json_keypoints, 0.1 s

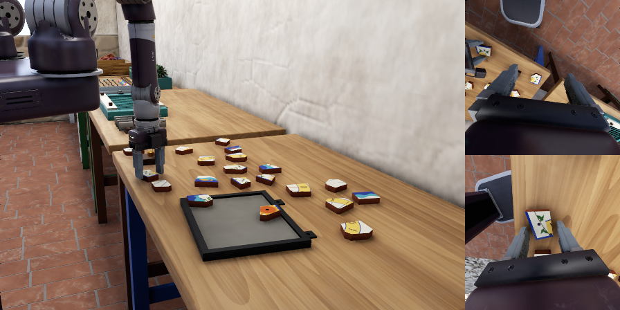R 344 -22 24, 0 0 -100, 100 -5 0, 56. L 297 239 238, -1 0 -100, 0 100 0, 94. Base. Camera -313 -1026 431, 67 68 -29, 72 -70 1
{"right": {"points": [344.4, -22.6, 144.5, 306.4, -20.4, 24.5, 382.3, -24.5, 24.5]}, "left": {"points": [297.6, 239.0, 358.4, 296.8, 295.8, 238.4, 296.8, 181.8, 238.5]}, "base": [0.0, 0.0, 0.000]}

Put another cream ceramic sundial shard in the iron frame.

{"right": {"points": [343.9, -22.2, 144.7, 321.4, -20.9, 24.8, 366.4, -23.3, 24.7]}, "left": {"points": [297.8, 239.0, 358.4, 297.0, 295.8, 238.3, 297.0, 181.8, 238.5]}}
